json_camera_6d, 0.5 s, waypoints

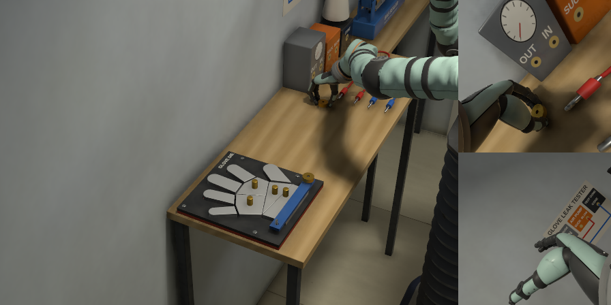R 306 -482 1648, -90 13 -42, -42 -50 76, 81, tips 13 -10 103, 18 89 104, 3 89 105. L 262 -141 1974, 2 80 60, 88 28 -39, 23, tips 13 -21 105, 20 -56 106, 6 -57 106. Base. Camera 1096, -2 -80 -60
{"right": {"position": [0.306, -0.482, 1.648], "rotation": [0.114, -0.856, -0.504, -0.420, -0.502, 0.756], "gripper": 0.081, "thumb": [0.013, -0.010, 0.103], "index": [0.018, 0.089, 0.104], "middle": [0.003, 0.089, 0.105]}, "left": {"position": [0.262, -0.141, 1.974], "rotation": [0.484, -0.535, 0.693, 0.875, 0.281, -0.394], "gripper": 0.023, "thumb": [0.013, -0.021, 0.105], "index": [0.020, -0.056, 0.106], "middle": [0.006, -0.057, 0.106]}, "base": [0.000, 0.000, 0.000]}

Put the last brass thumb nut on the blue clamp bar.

{"right": {"position": [0.306, -0.482, 1.648], "rotation": [0.114, -0.855, -0.505, -0.420, -0.502, 0.756], "gripper": 0.081, "thumb": [0.013, -0.010, 0.103], "index": [0.018, 0.089, 0.104], "middle": [0.003, 0.089, 0.105]}, "left": {"position": [0.261, -0.174, 1.949], "rotation": [0.484, -0.535, 0.693, 0.875, 0.281, -0.394], "gripper": 0.007, "thumb": [0.014, -0.033, 0.102], "index": [0.019, -0.052, 0.104], "middle": [0.005, -0.050, 0.103]}, "base": [0.000, 0.000, 0.000]}
